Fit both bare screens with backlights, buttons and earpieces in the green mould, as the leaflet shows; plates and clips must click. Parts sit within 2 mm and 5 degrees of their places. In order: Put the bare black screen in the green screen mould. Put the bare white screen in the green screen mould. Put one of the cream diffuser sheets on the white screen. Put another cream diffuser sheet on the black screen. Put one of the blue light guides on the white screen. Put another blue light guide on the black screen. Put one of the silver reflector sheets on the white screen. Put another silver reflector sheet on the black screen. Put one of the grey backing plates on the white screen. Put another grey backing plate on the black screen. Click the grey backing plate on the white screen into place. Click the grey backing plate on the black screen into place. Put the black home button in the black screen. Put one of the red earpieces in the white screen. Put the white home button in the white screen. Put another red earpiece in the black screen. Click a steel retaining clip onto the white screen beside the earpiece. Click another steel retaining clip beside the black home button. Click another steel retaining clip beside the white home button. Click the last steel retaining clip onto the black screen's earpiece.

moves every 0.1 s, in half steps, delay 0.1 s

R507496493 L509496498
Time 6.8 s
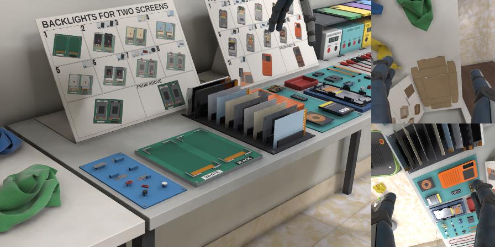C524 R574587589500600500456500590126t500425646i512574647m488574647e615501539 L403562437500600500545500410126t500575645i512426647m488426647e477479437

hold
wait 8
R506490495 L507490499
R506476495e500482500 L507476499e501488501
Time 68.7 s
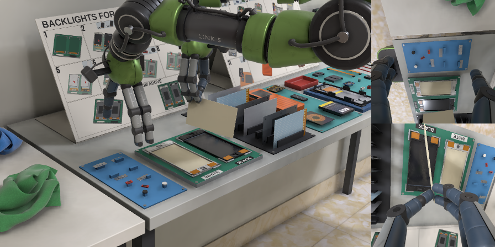C524 R515617549496596473442476423000t500494644i512507646m488507646e589536536 L480612500500600500444500583126t500575645i512426647m488426647e567550448

R500542497487540501500
R503530500490528501500
R503514500
hold
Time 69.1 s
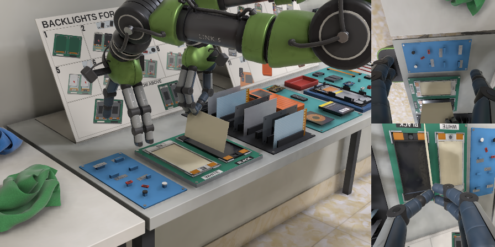C524 R514622548490594468429471436000t500494644i512507646m488507646e587535538 L480612500500600500444500583126t500575645i512426647m488426647e567550448

hold
hold
hold
R503500500503500503500
R504502502506502503500
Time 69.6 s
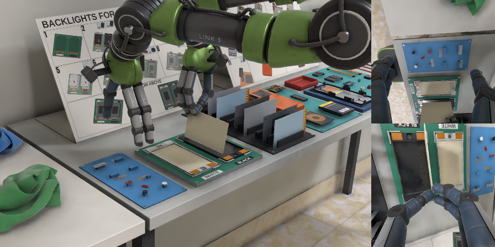C524 R514622548490594468429471436000t500494644i512507646m488507646e587535538 L480612500500600500444500583126t500575645i512426647m488426647e567550448

R506506500506502503500
R504508499503502503500t500508497m500492496
R504508499
R503506497
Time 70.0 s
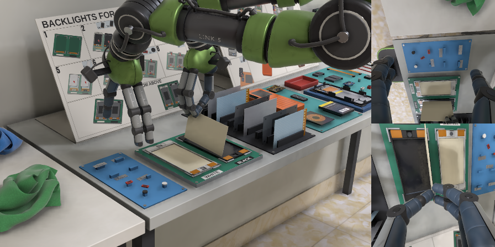C524 R515624548488595470428471437000t500493645i512507646m488506646e588536537 L480612500500600500444500583126t500575645i512426647m488426647e567550448

R503502497
R502500496
R500502497499500499500
R499504499496498496500t500506498i500494498m500495498
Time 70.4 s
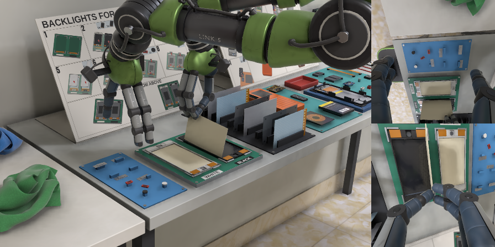C524 R515624548488595470428471437000t500493645i512507646m488506646e588536537 L480612500500600500444500583126t500575645i512426647m488426647e567550448

R496502498t500502499i500498499m500498499
R495498494t500499500i500501500m500501500
R500496489501500501500t500498500i500502500m500502500
R506494483505502506500t500497500i500503500m500503500
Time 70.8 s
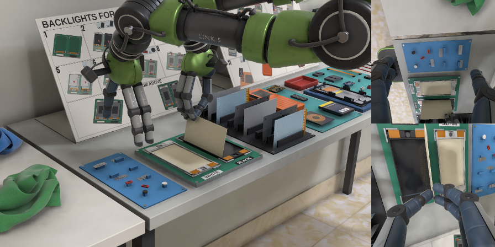C524 R513625547490594469428471436000t500492645i512508646m488508646e585534538 L480612500500600500444500583126t500575645i512426647m488426647e567550448

R518496472511502509500t500496500i500504500m500504500
R528496463515502511500t500487500i500512500m500512500
R533496456518502513500t500487500i500512500
R533496456519504515500m500509500
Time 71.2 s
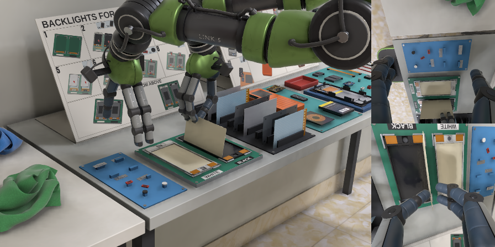C524 R517624542484596476429472435020t500481645i512518646m488518646e595540533 L480612500500600500444500583126t500575645i512426647m488426647e567550447

R528498463515504513500
R521498475511502509500
R515498489
R510496499
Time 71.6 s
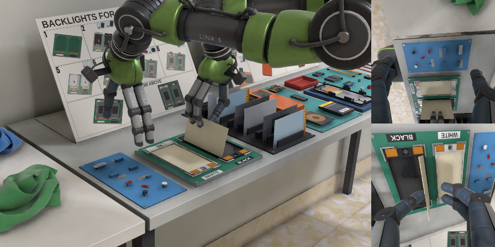C524 R520624537478596484430473434028t500477645i512522646m488522646e604544529 L480612500500600500444500583126t500575645i512426647m488426647e567550448

R518502511
R523506519
R533518527
R537528531
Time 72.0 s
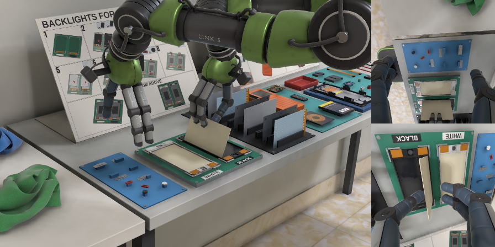C524 R523625540478596484430473434028t500477645i512522646m488522646e607545530 L480612500500600500444500583126t500575645i512426647m488426647e567550448

R538540533
R533546530
R525546521
R516540512
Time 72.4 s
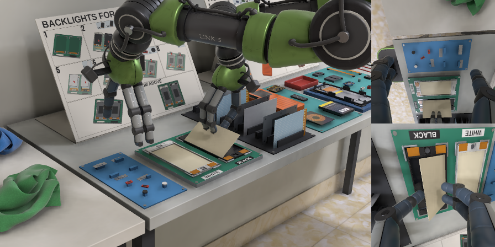C524 R529632545478596484430473434028t500477645i512522646m488522646e610546531 L480612500500600500444500583126t500575645i512426647m488426647e567550448

R510526507
R508514506
R510506507
R512498508501498501500
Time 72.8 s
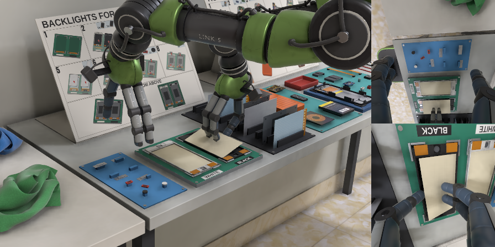C524 R530636546478596484430473434028t500477645i512522646m488522646e610546532 L480612500500600500444500583126t500575645i512426647m488426647e567550448

R511476506503488500500
R507450505506476500500t500504500i500496500m500497500
R507430505507464499500t500507500i500493500m500494500
R511424503509458498500t500503500i500498500m500498500
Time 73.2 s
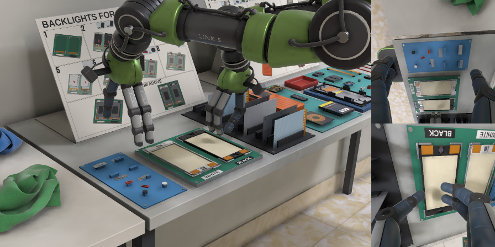C524 R531630547480597484438475426022t500480645i512519646m488520646e614548531 L480612500500600500444500583126t500575645i512426647m488426647e567550448

R515430505510456499500t500502500i500498500m500499500
R521442505510456499500t500504500i500496500m500496500
R527454505510456499500
R532466506509454498500t500504500i500496500
